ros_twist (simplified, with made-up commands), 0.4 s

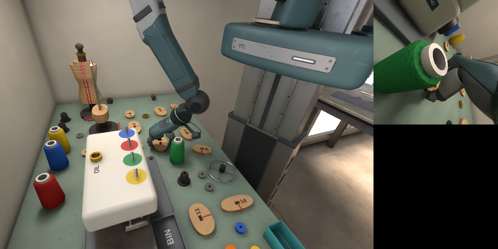R 218 -243 16, -17 -25 -95, 82 -57 0, 33, tips 15 13 125, 15 78 126, 6 44 75. Base. Camera 564 206 478, -61 -57 -54, -71 70 7

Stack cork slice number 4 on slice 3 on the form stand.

twist: {linear: {x: 0.001, y: 0.001, z: 0.016}, angular: {x: -0.17, y: 0.11, z: 0.24}}
gripper: {position: 0.016}
thumb: {thumb_x: 0.002, thumb_y: 0.015, thumb_z: -0.002}
index: {index_x: 0.003, index_y: -0.013, index_z: -0.001}
middle: {middle_x: 0.000, middle_y: 0.000, middle_z: -0.012}
cmd_vel: {linear: {x: 0.000, y: 0.000}, angular: {z: 0.000}}
